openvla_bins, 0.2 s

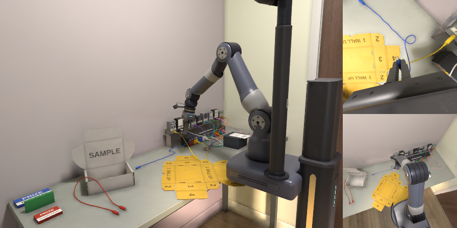R 79 106 1449, -20 97 15, -21 -19 96, 10. Base. Camera 549, -4 -98 -20

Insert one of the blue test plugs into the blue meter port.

148 123 141 129 155 136 1 128 128 128
